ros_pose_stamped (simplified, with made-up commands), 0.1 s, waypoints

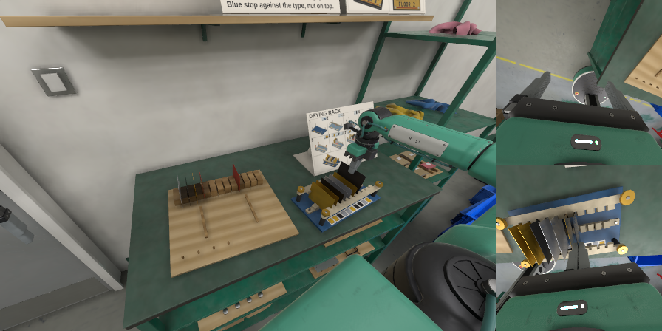R 399 -690 151, 0 0 -100, -5 -100 0, 0. L 553 287 264, 0 0 -100, 0 -100 0, 110. Base. Head -32 38. Camera 127 -47 623, 67 -41 -62, -53 -85 0
right_pose: {position: {x: 0.3985, y: -0.6900, z: 0.1512}, orientation: {x: 1.000, y: -0.027, z: 0.000, w: 0.000}}
right_gripper: {position: 0.0000}
left_pose: {position: {x: 0.5530, y: 0.2871, z: 0.2637}, orientation: {x: -1.000, y: 0.000, z: 0.001, w: 0.000}}
left_gripper: {position: 0.1100}
base: {forward: 0.0000, left: 0.0000, turn_left: 0.000}
head: {pan: -0.555, tilt: 0.667}

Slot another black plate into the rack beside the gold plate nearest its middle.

right_pose: {position: {x: 0.3979, y: -0.6895, z: 0.1497}, orientation: {x: 1.000, y: -0.028, z: 0.001, w: -0.001}}
left_pose: {position: {x: 0.5528, y: 0.2869, z: 0.2639}, orientation: {x: -1.000, y: 0.000, z: 0.000, w: 0.000}}
base: {forward: -0.0001, left: 0.0001, turn_left: 0.000}
head: {pan: -0.539, tilt: 0.666}
